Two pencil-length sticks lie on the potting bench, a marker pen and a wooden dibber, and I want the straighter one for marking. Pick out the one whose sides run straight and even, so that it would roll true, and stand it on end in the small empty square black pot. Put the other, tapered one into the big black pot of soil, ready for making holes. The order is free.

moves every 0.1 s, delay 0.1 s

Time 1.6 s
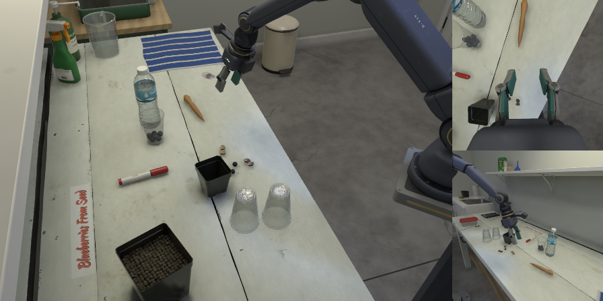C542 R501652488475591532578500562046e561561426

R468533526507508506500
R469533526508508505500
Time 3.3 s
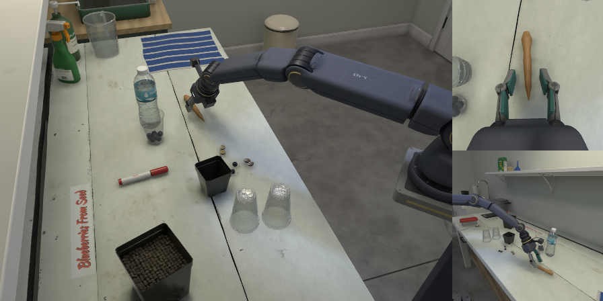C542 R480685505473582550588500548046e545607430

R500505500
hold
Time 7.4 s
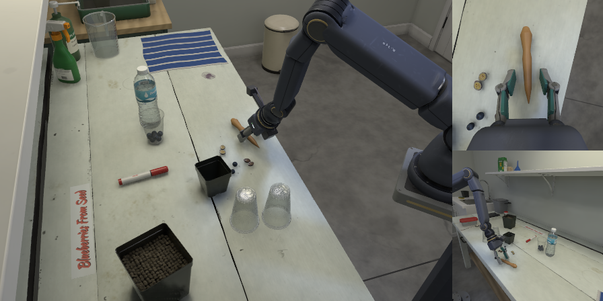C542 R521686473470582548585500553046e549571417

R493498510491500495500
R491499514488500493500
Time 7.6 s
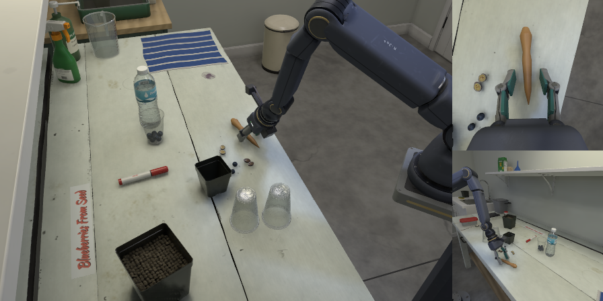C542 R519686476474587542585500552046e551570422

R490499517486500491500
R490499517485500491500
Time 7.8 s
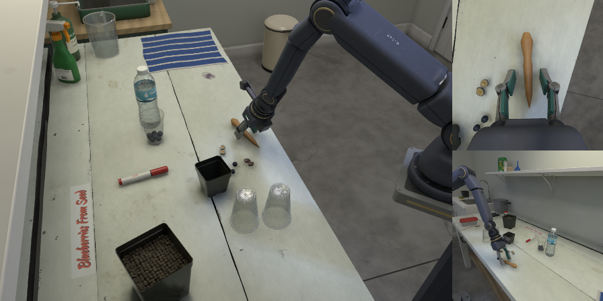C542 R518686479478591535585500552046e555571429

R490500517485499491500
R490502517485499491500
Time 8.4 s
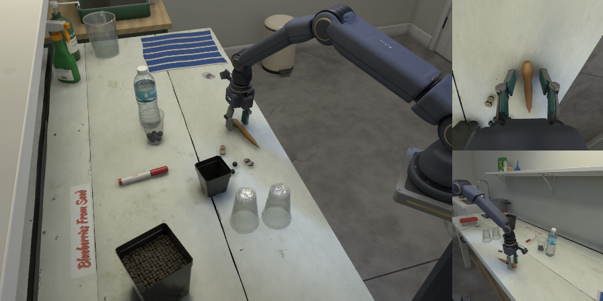C542 R511687489498600504585500553046e558593444

hold
hold
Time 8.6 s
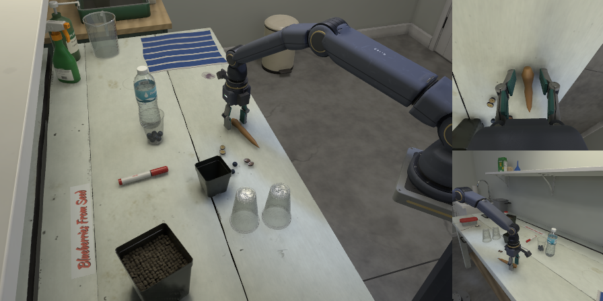C542 R510688491500600500585500553046e558596445

R499500500500500500500
hold
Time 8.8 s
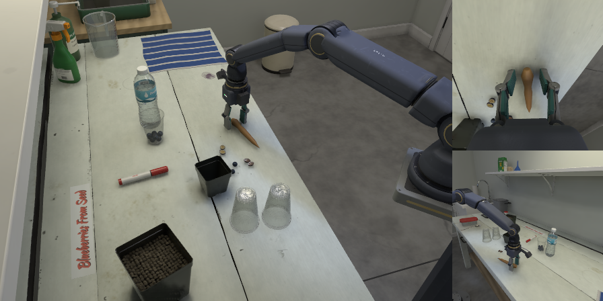C542 R510687491500600500585500553046e558596445

hold
R500500500500500500460
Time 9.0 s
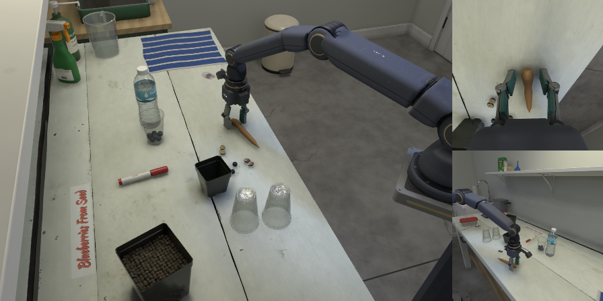C542 R510688491500600500585500553046e558596445

R500499500500500500460
R500500500500500500460
R500500500
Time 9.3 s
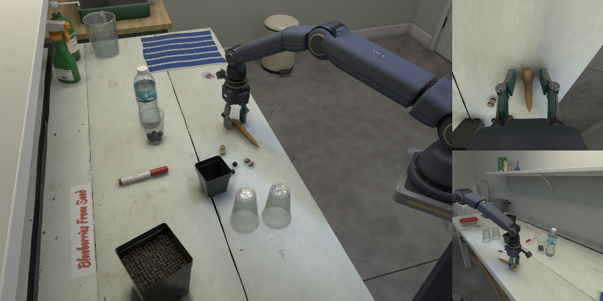C542 R510687491500600500585500553046e558596445

hold
R500500500500500500460
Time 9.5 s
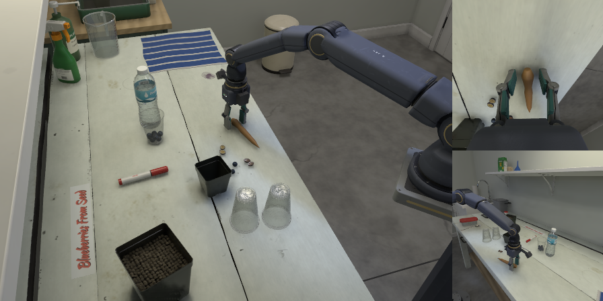C542 R510687491500600500585500553037e558596445

R500500500500500500463
hold
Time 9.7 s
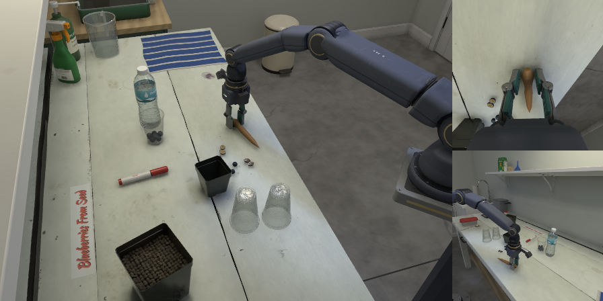C542 R510687491500600500585500553023e558596445

hold
hold
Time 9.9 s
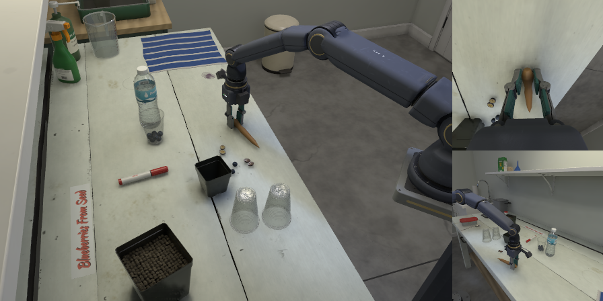C542 R510687491500600500585500553022e558596445

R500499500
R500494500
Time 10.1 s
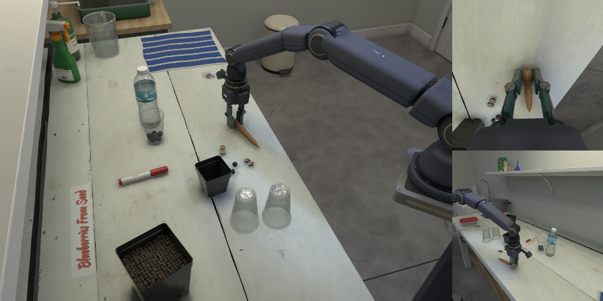C542 R510687491500600500585500553022e558596445

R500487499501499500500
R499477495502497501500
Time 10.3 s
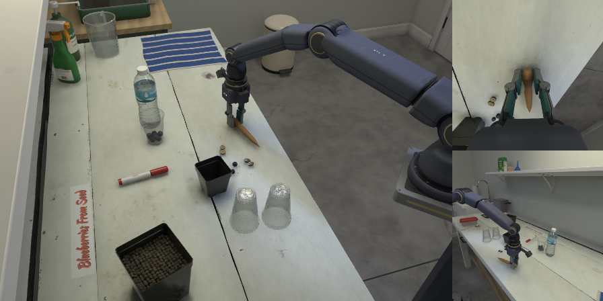C542 R510685490500600501585500553022e558593444

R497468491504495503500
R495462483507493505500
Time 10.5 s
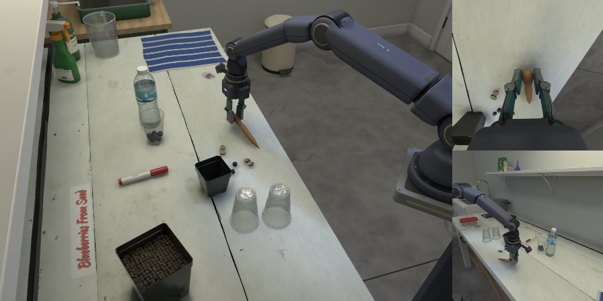C542 R509678488497600504582500557023e559585442

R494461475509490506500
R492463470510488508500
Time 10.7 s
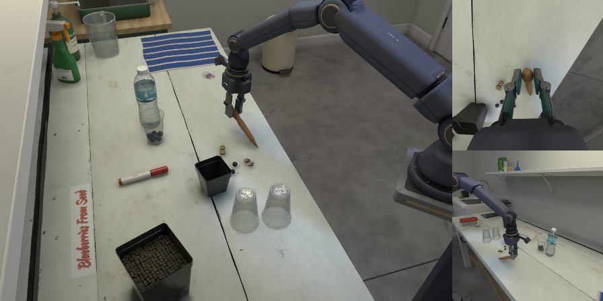C542 R508669483492599511578500563024e561572437

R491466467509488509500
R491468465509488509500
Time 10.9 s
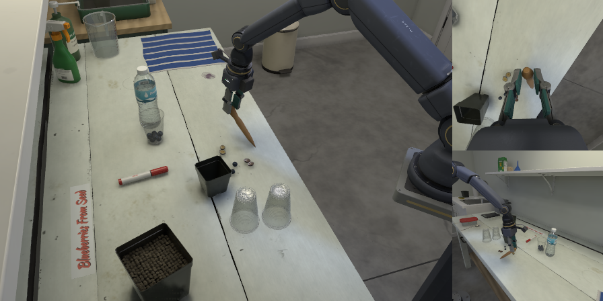C542 R506661476483597517572500570023e564561430

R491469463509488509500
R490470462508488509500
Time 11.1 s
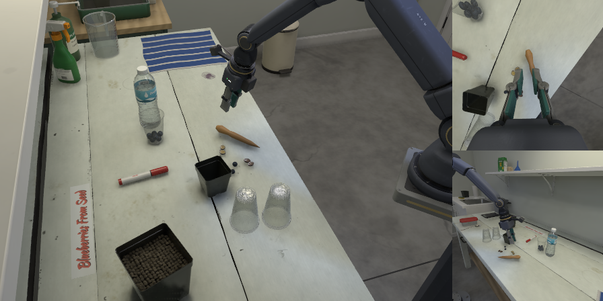C542 R504654468474594522565500576010e567553423

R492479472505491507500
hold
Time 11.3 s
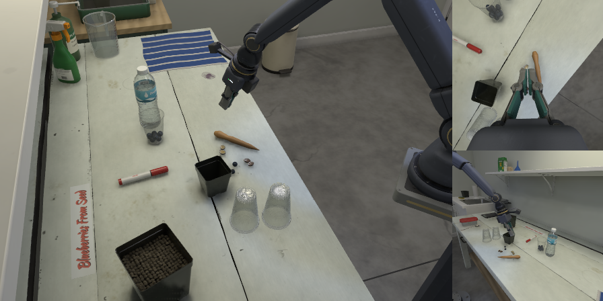C542 R502648461467591524559500581000e570548418

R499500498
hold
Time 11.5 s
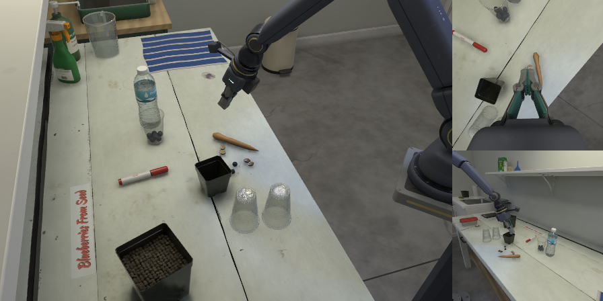C542 R502648460466591524558500581000e570548418

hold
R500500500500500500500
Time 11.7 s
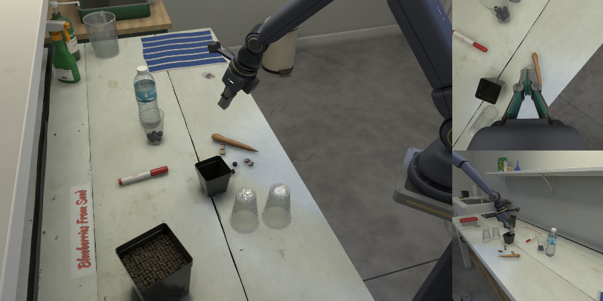C542 R502648460466591524558500581000e570548418

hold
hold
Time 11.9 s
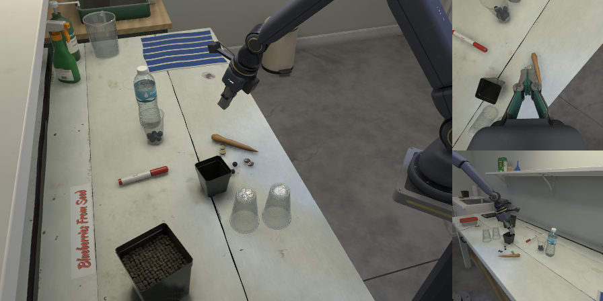C542 R502648460466591524558500581000e570548418

R500501501500500500540
R499504503499499498540
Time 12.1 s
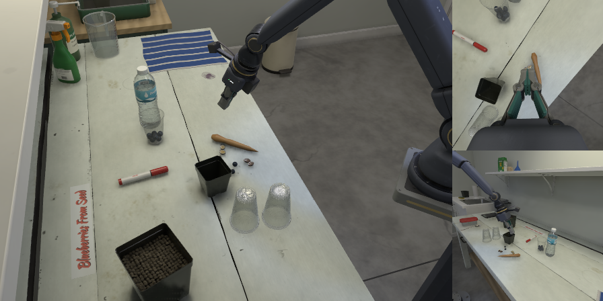C542 R502649460467591524558500581000e570548418

R497509505497498496540
R495518509496496493540
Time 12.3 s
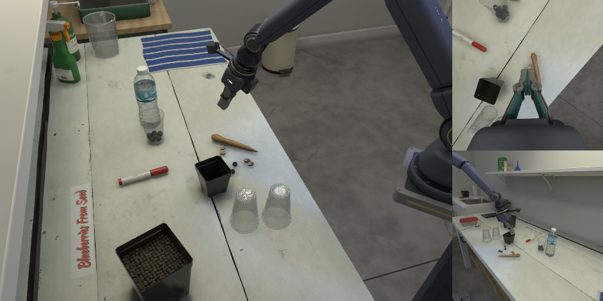C542 R501650461469593522557500582003e569550420

R494525513494494490540
R494529514493493488536
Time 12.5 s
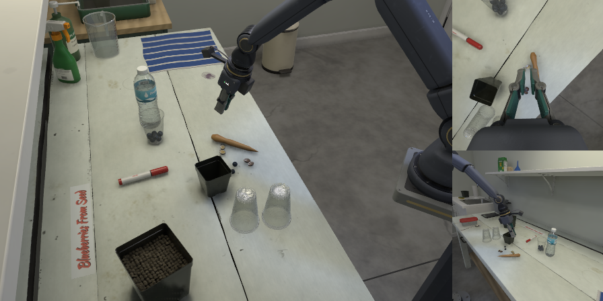C542 R500656464475596516553499585019e566556426

R493531514493493487500
R494532513493493488500
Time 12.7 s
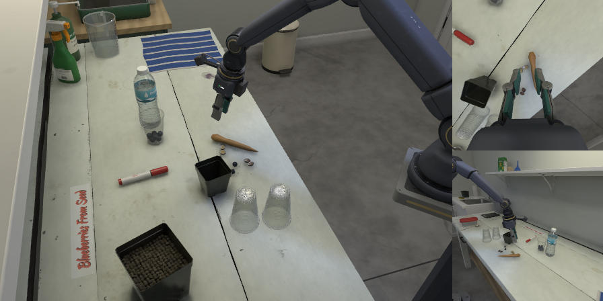C542 R498663467485598510548499587037e561565431

R495533510493493489500
R496533508495494491500
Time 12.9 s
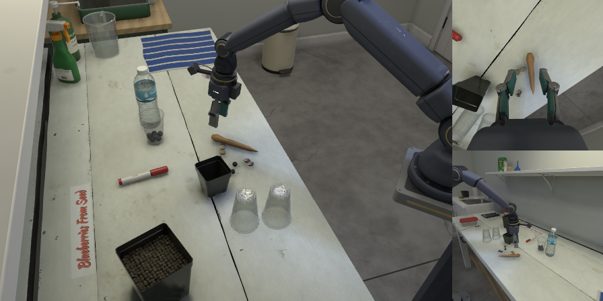C542 R497670470493600503544500590046e557576435

R497532506497496493500
R498527504
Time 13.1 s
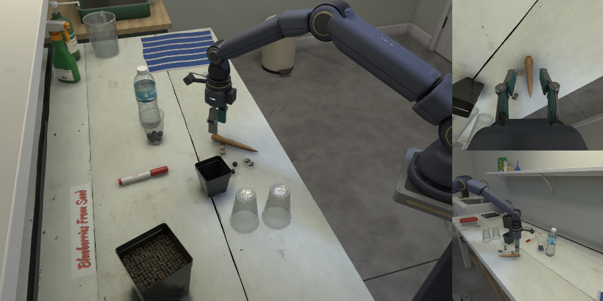C542 R497677471499600500540500591046e554586436

R499522502500500499500
R499517501500500500500
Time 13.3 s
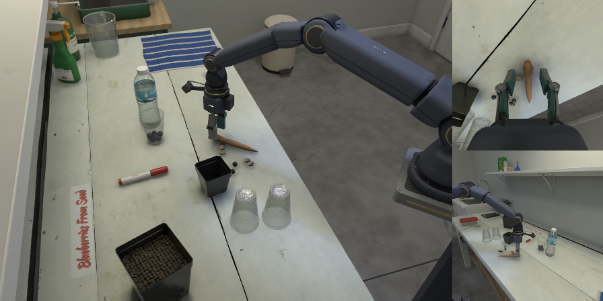C542 R496684471500600500540500592046e552590437

R500514500
R500510500
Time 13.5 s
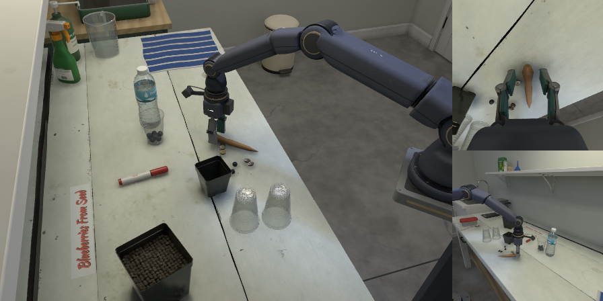C542 R496686471500600500540500592046e552593437

R500506500
hold
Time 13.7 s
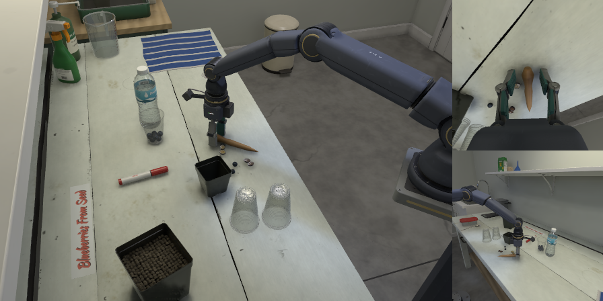C542 R496687471500600500540500592046e552594437

R500501500
hold
hold
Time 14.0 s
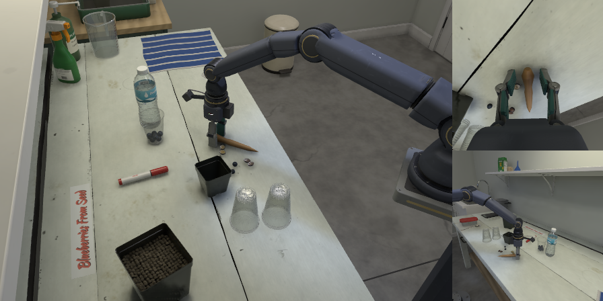C542 R496688471500600500540500592046e552594437

R500500500500500500460
R500500500500500500460
R500500500500500500460
hold
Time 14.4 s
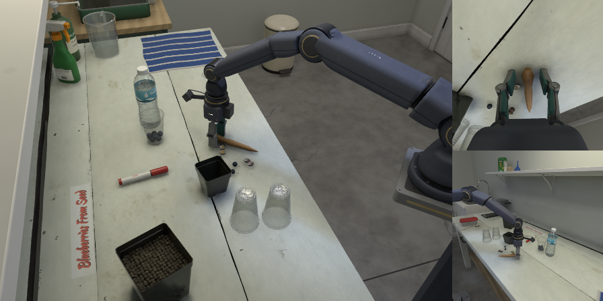C542 R496688471500600500540500592044e552594437

R500500500500500500460
R500500500500500500463
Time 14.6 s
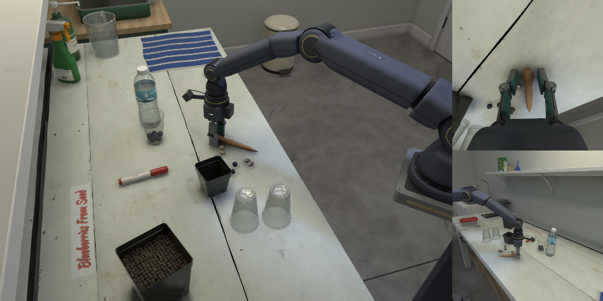C542 R496688471500600500540500592025e552594437

hold
hold
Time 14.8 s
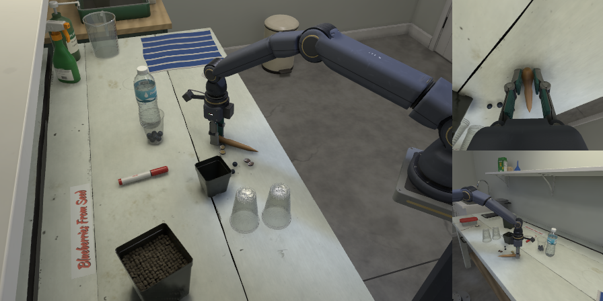C542 R496688471500600500540500592022e552594437

hold
hold
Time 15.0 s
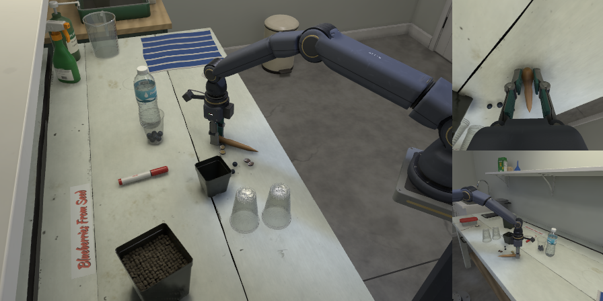C542 R496688471500600500540500592022e552594437

R500499500
R500494500
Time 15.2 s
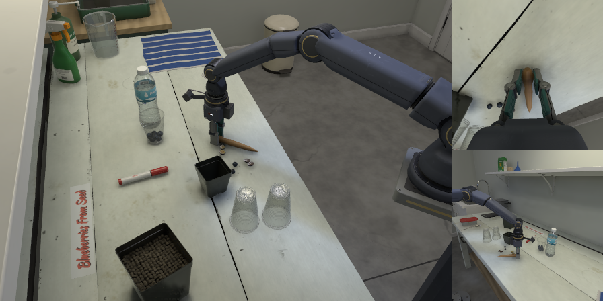C542 R496687471500600500540500592022e552594437

R499487499
R498476495501499503500
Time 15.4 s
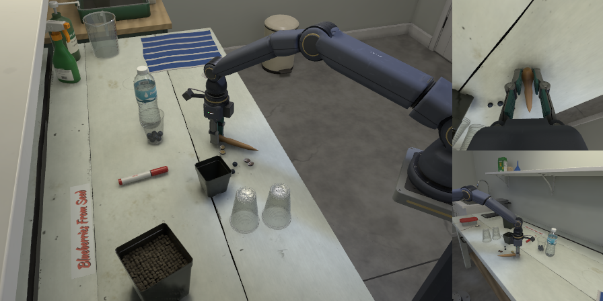C542 R496685471500600500540500592022e552592437

R496466489502498506500
R493460482504498509500
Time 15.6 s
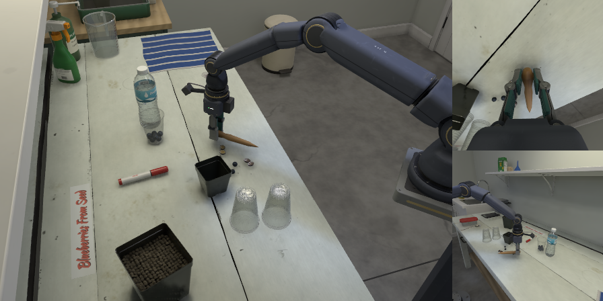C542 R495675468493600503538500592022e554583436

R491458475505497512500
R491458471506496514500
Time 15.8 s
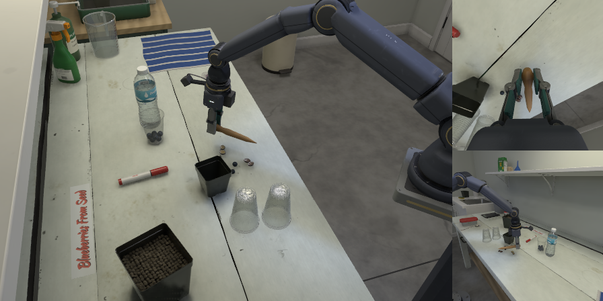C542 R494668464485599506537500593022e558571432

R490459468505495515500
R490460466505495515500
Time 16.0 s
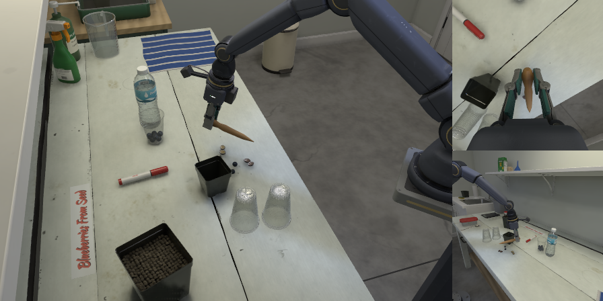C542 R491659456473596509533500594022e562561427

R491462464505495515500
R491464462504495515500
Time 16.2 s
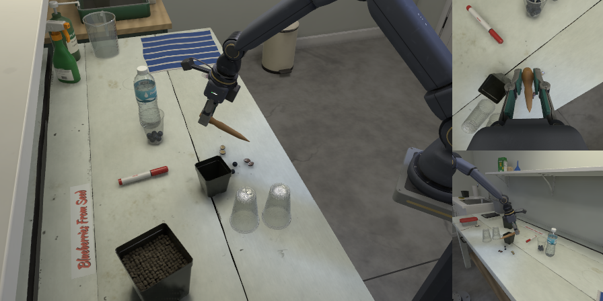C542 R489650448462592512530500595022e567552421

R490466461504494515500
R490467460504494515500
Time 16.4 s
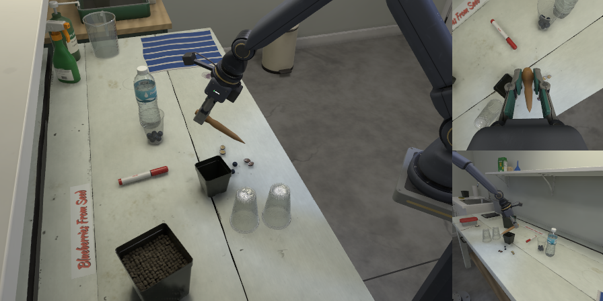C542 R487640437448584513524500597022e571546415

R490469458503493515500
R491472456503492515500
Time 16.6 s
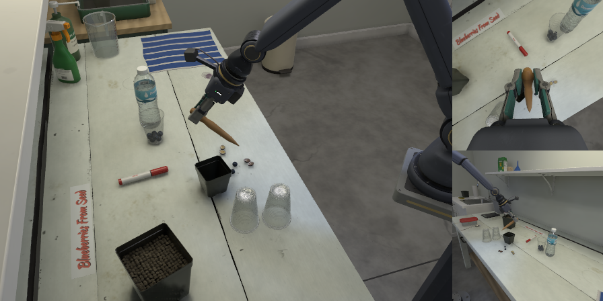C542 R485635430440579513521500598022e575542410

R491474454503492516500
R490477454502492516500
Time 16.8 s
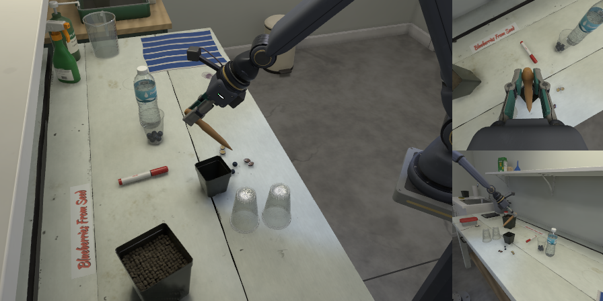C542 R483628417428568510513500599022e578539405

R490479453501491516500
R491482452501490515500
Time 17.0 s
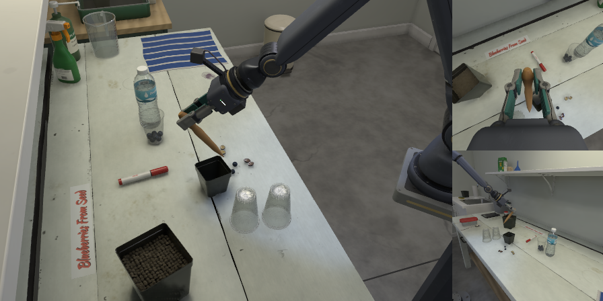C542 R481623407419559505506500600022e579537401

R491486452501490515500
R490489452500490515500
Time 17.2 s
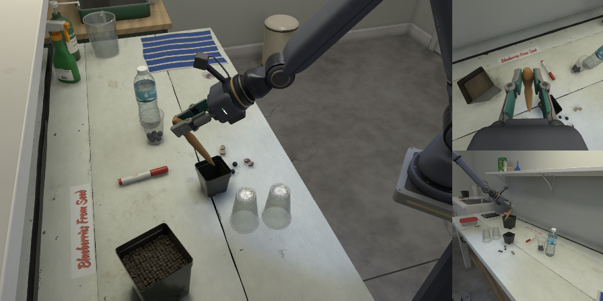C542 R479620396413549499499500600022e579537398

R490491451499489515500
R491494451499489515500
